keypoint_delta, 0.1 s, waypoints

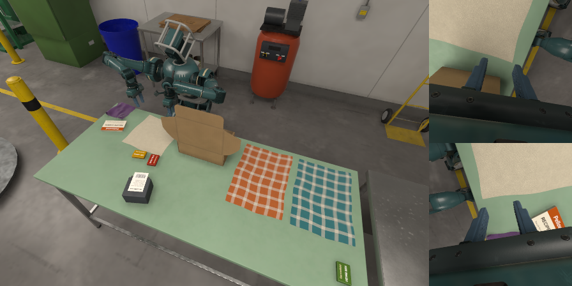R -481 883 1163, 14 99 -5, -35 0 -94, 44. L -253 885 1076, 0 100 -1, 36 1 93, 44. Base. Camera 1857, 2 74 68, 100 -2 0

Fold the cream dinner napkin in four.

R499500500501500500501500500 L499501501501499500501499500 B500505500
